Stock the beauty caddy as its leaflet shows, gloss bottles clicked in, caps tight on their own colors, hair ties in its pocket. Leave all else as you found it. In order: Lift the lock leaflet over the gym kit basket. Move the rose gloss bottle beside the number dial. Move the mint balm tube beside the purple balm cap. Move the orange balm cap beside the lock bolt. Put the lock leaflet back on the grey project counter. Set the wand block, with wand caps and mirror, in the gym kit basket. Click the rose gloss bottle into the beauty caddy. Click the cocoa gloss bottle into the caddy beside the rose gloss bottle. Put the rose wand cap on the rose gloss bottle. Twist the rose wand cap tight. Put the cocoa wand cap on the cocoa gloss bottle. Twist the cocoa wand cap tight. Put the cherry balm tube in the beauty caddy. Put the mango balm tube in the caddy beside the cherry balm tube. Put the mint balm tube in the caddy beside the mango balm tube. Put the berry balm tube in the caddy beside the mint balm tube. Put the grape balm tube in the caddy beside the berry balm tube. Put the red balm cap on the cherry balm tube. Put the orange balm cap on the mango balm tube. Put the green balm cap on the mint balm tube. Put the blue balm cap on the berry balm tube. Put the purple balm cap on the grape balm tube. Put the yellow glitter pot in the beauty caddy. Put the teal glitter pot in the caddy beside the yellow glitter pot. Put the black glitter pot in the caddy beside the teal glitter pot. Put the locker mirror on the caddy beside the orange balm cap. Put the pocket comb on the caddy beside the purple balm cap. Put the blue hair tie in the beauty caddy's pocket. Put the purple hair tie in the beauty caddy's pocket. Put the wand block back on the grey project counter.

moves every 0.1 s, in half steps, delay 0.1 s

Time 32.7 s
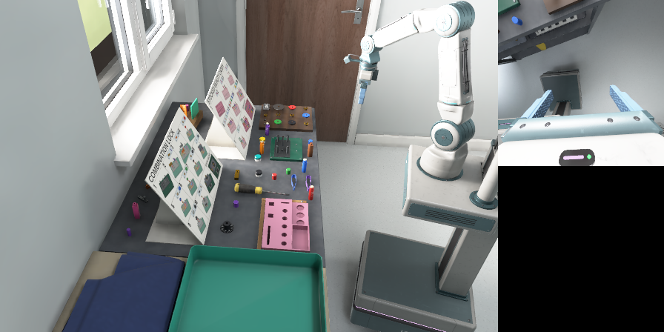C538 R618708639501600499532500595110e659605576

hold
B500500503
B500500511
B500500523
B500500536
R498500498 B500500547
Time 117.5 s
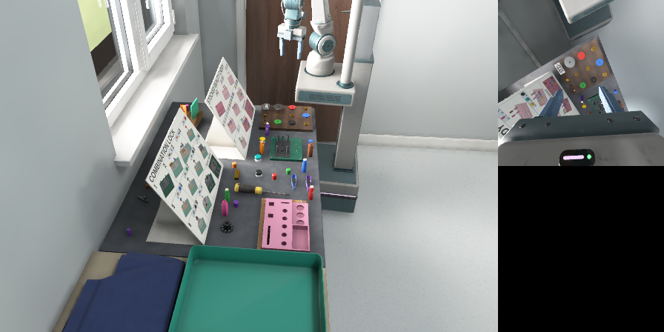C538 R542676672500600500588500453070e574603753

B510500512
B506500508
hold
hold
hold
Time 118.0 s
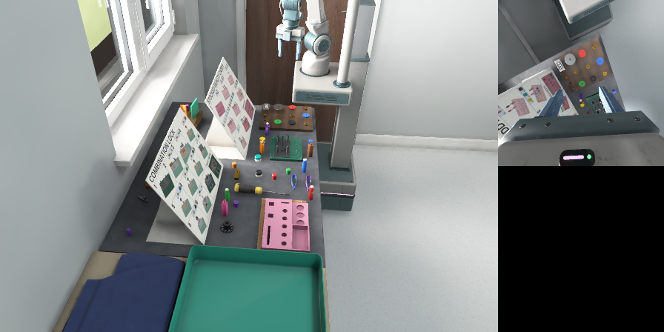C538 R541676670500600500590500457070e569603753

hold
hold
B503500501
B513500504
B528500509
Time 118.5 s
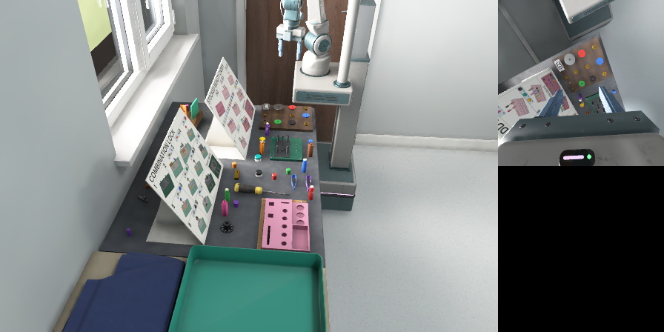C538 R541676670500600500590500457070e567603752

B543500511
B553500512
B558500515
B557500518
B552500516
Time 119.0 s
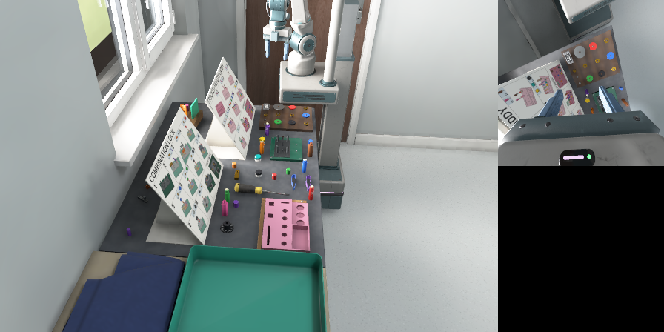C538 R525676669500600500593500463070e548603753

B541500514
B527499509
B513499503
B510499498
B520499495
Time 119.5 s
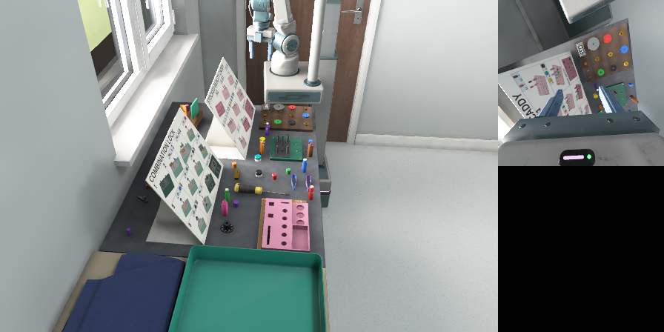C538 R510676667500600500594500467070e528603752

B536499491
B549498487
B557498485
B558498485
B555499488
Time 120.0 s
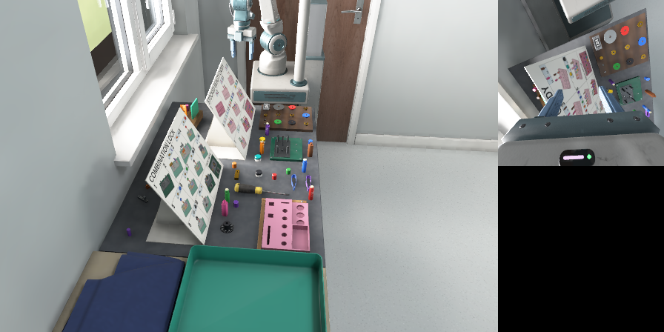C538 R483676671500600500593500462070e503603755

B547499489
B535499492
B519499495
hold
hold
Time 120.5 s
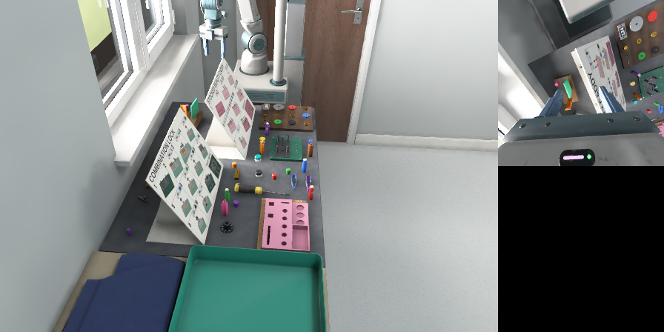C538 R460676674501600500591499459070e486603757

hold
hold
hold
hold
R498500500500512500500 B500500500
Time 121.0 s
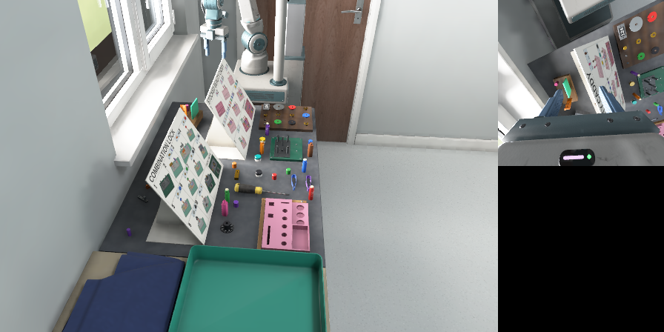C538 R462676674500600500591500460070e487603757

R494500499500526500500
R488502498500548500500
R484504497500566500500
R485504495500564498500
R487504495500552498500
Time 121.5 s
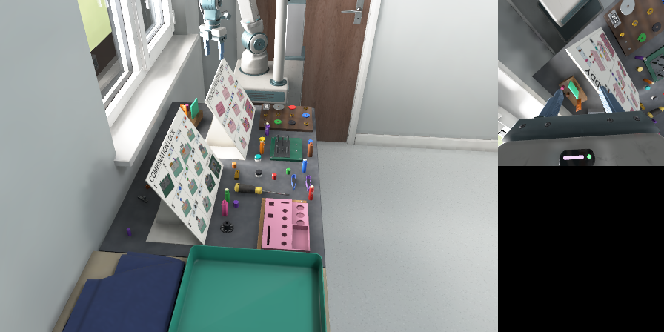C538 R459677673500600500574500432070e486603756

R486504497500546500500
R484506497500548500505
R479516494500562500500
R471526490500576500510
R466538487500580500500
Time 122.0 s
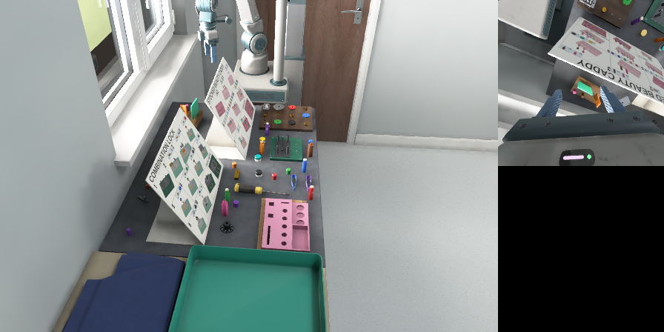C538 R455679672501600500532500405075e483604754

R466544485500578498506
R472542488500564498500
R477536492500550500507
R479538492500546500500
R474544487500550500509
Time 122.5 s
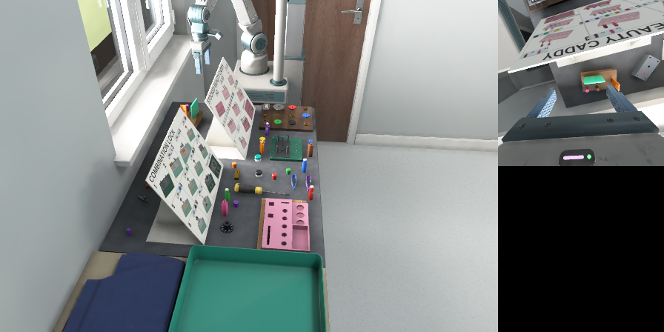C538 R447689669501600500470501405098e477607748

R467556481500564500500
R465566479498576500503
R464568477498580500500
R468564477500576500500
R475550481500562500500
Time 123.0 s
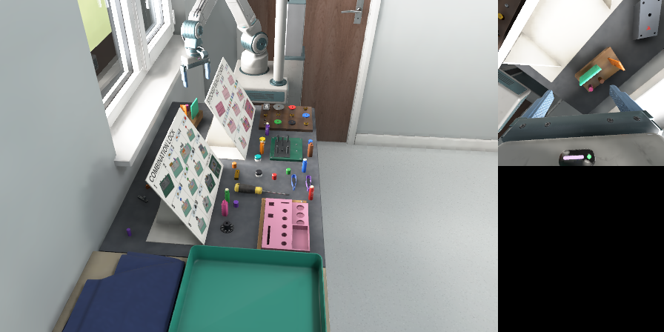C538 R439705664501600499421500439110e470613740

R483538484500548500500
R481536484498546500500
R479546482498554500500
R472558478500562500500
R470562478500564500500
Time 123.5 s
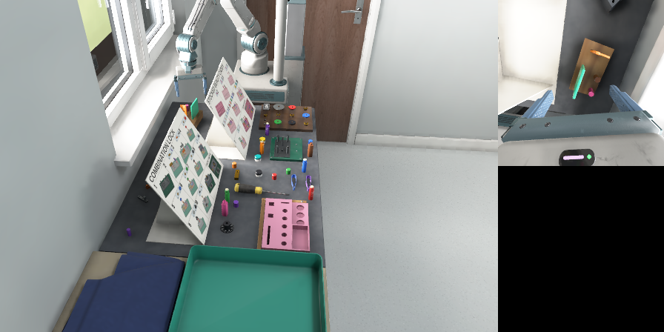C538 R433717659501600499401501487110e466619732

R475550483500548500500
R483530491500526502500
R494512497498510502500
R498504500
R500500502500500500500
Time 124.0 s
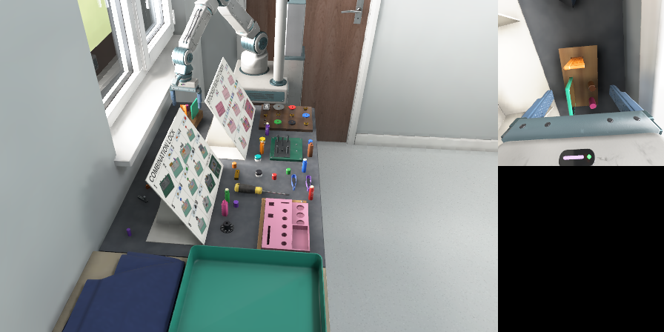C538 R428728655500600498403500523110e463625724

R500500500
hold
R500502500
R502510500
R502522500
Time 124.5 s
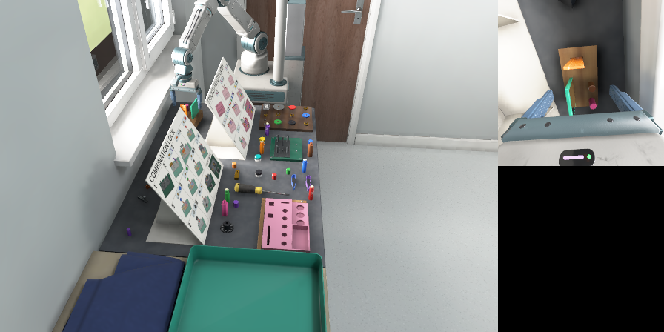C538 R428728655500600499403500522110e463625724

R502536500
R500544502
R500546500
R500544500
R500538500
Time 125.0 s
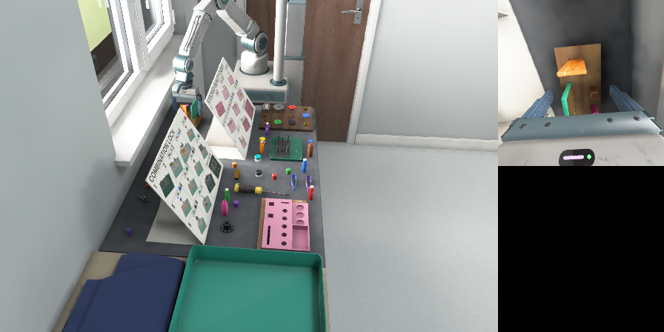C538 R428739655500600499403500522110e460629720

R500530500
R500522500
R500514500
R500508500
hold
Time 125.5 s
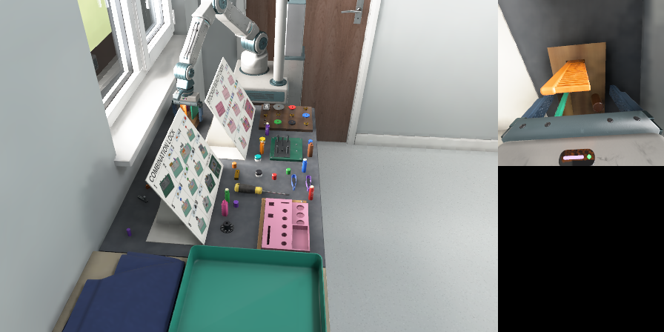C538 R428745655500600499403500522110e459632718

hold
hold
R500498500500500500460
R500498500500500500460
R500500500500500500460
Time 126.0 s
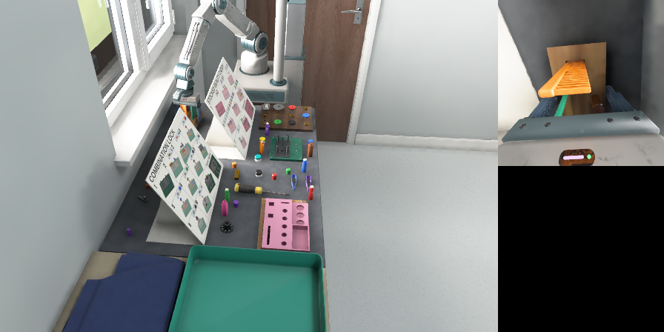C538 R428745655500600499403500522087e459632718

R500500500498500500490
R500500500498500500490
R500500500500500500490
R500492500
R500480502
R500466502
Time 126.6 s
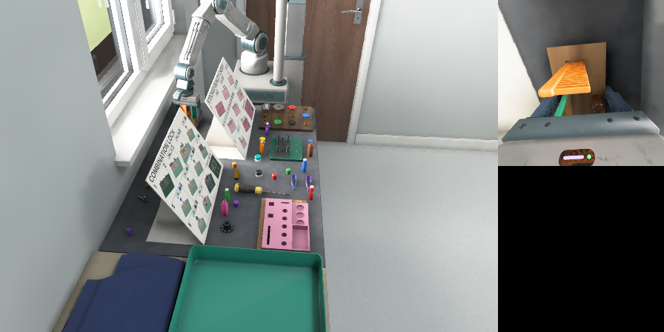C538 R428745655500600498403500522088e459632719

R502456502e518478512
R504446503
R507438507500502500500
R510424514
R512406521500504500500
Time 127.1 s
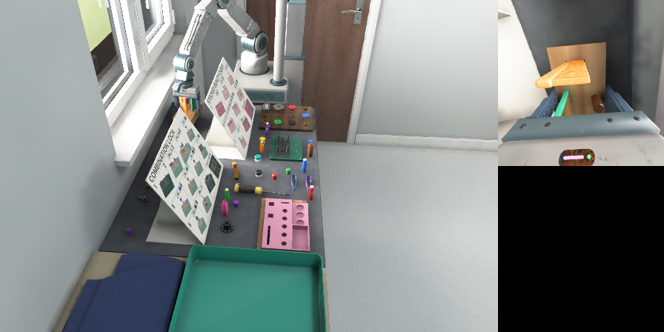C538 R429734656500600498403500523088e463626722

R516392523500504500500
R517386526500506500500
R517386526500508500500
R515384525500510500500
R516386523500514500500
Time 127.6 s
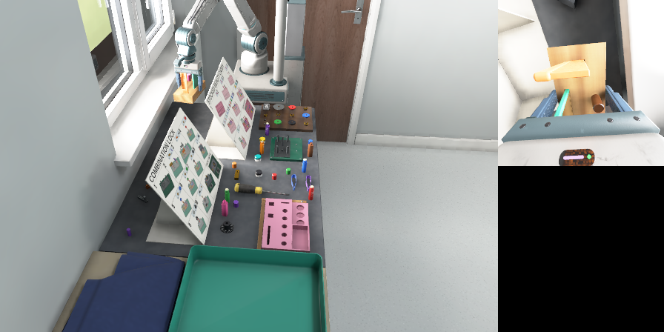C538 R433703663499600498404500528088e474612737

R518392524500518500500
R518408522500522500500
R515430517500524500500
R514448513500530498500
R514458513500538498500
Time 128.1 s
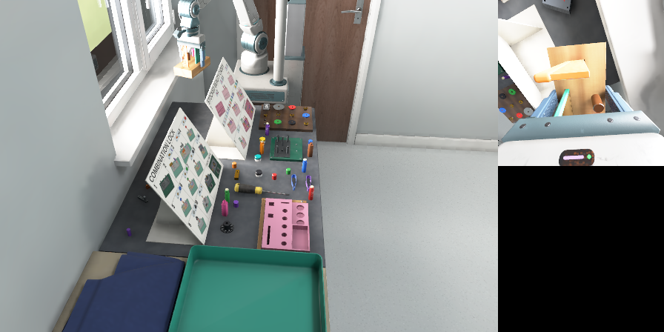C538 R437681668499600498410500544088e481608744

R518464514500544500500
R524468513500550500500
R524474511500550500500
R521482508500542500500
R525490507500540500500
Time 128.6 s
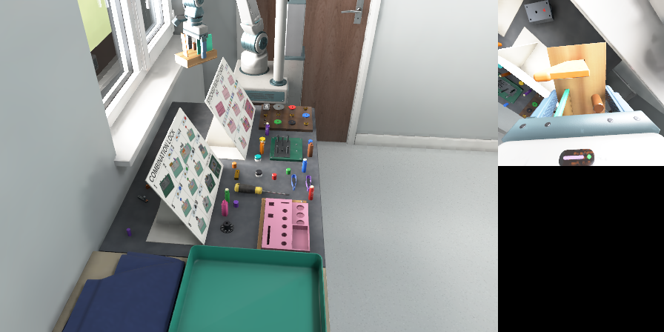C538 R442672671499600499435500576088e486605748

R533492508498546500500
R541492508498550500500
R545492509500548498500
R546494507500544498500
R546496507500542498500
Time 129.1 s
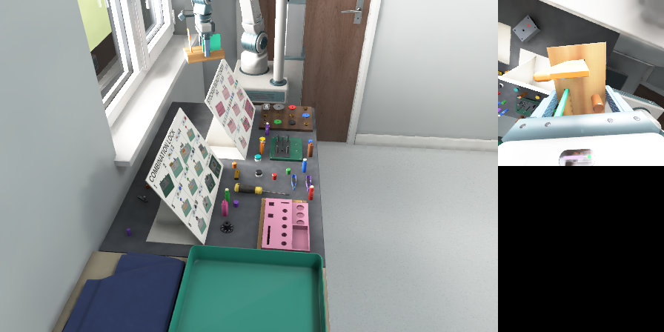C538 R451671673498600499472500596088e491603752

R542496506500540500500
R534496504500534500500
R520496502500524500500
R510496502500512500500
R502498502
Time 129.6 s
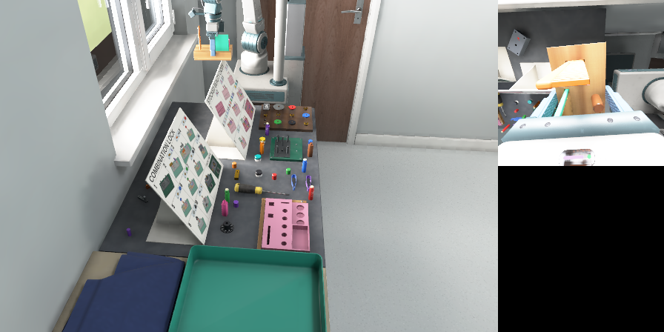C538 R460670674498600500505500600088e495602755

hold
hold
hold
hold
B494500500
B483500500
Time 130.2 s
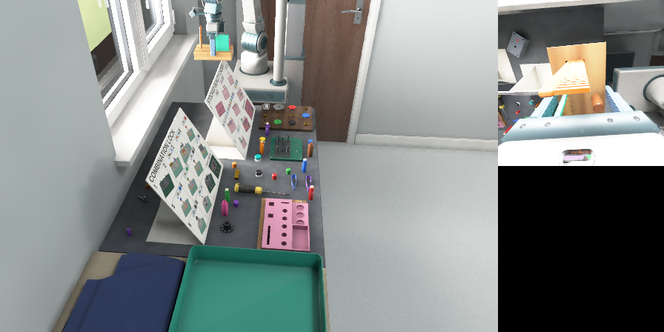C538 R461671674498600500506500600088e496602755

B471500500
B460500501
B450500501
B443500501
B437500500
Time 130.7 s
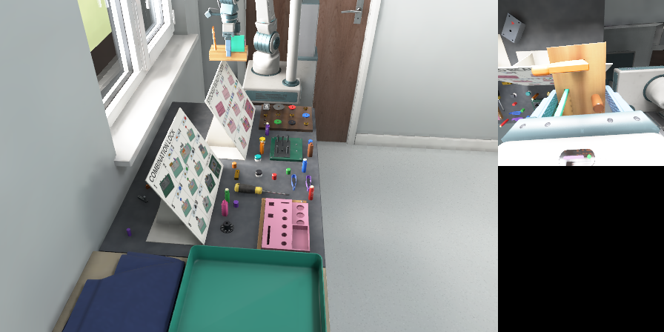C538 R480671672498600500506500600088e512602753

B434500501
B432500501
B434500501
B438500501
B444500501
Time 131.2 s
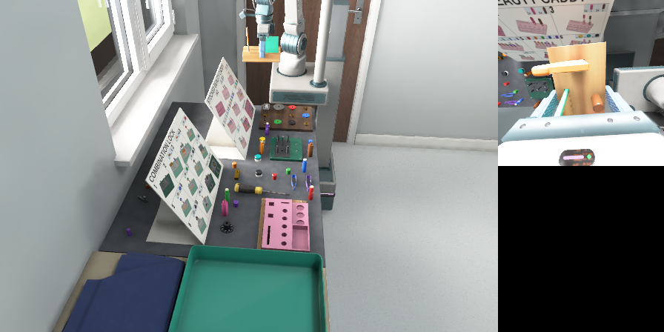C538 R516670668498600500506500600088e546602750

B451500501
B460500500
B471500500
B483500500
B494500499
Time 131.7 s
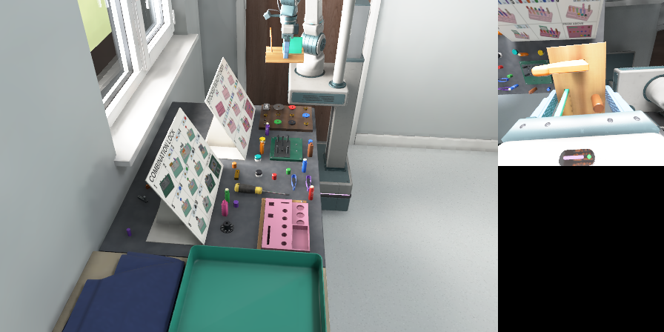C538 R538670666498600500506500600088e570602747

B498500495
B495500490
B490500483
B485500477
B481501470
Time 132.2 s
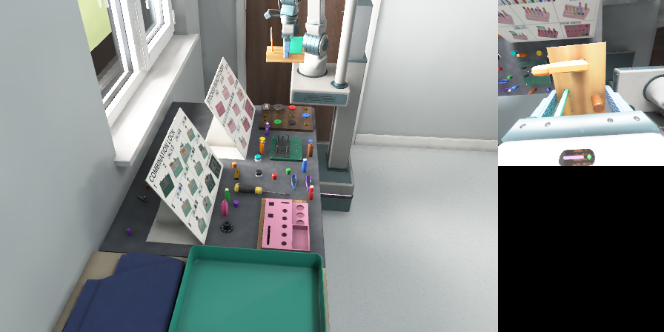C538 R537670668498600500509500600088e574602748

B478501464
B475501459
R500498502 B471501455
B468502449
B465502444
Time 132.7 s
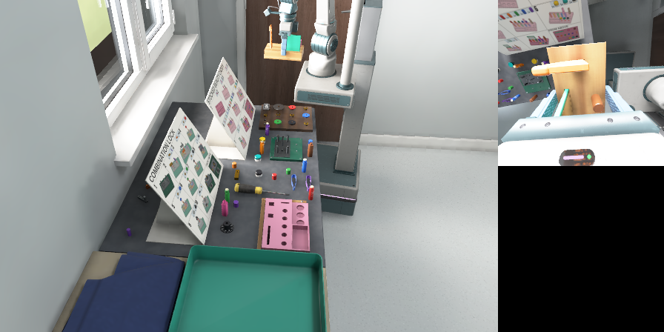C538 R537671677498600501525500597088e587602749

B462502440
R500496500 B459502437
B456503431
B454503427
R500498502500502500500 B452504424
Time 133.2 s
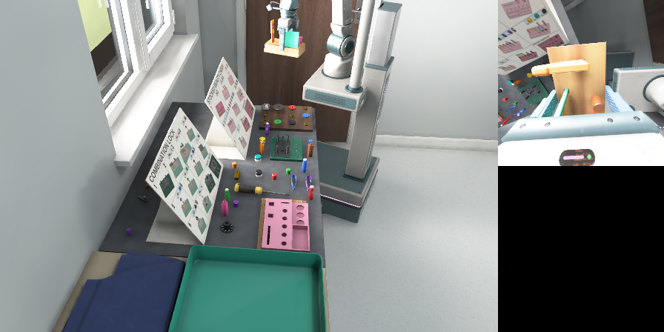C538 R539670688498600501546500589088e601602748

B450504422
B449504419
B448504418
B446505416
B445505414
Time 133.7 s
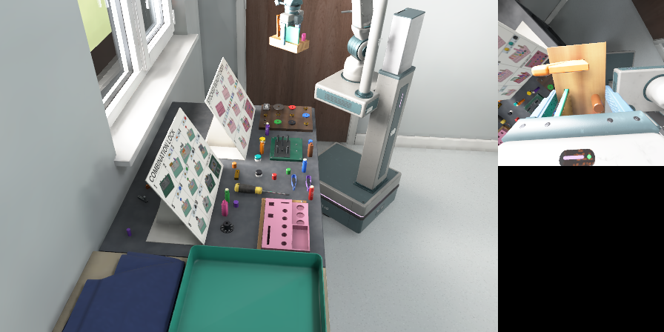C538 R546670703499600502573500568088e626602739

B445505414
B445505415
B445505415
B446505415
B446505416
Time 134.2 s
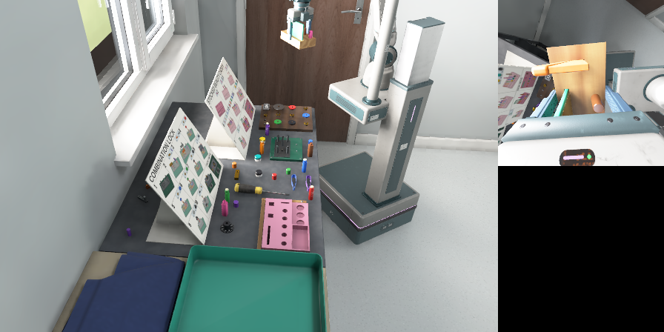C538 R558670715499600502591500542088e645602723

B447505417
B448505419
B450504421
B451504425
B453504427
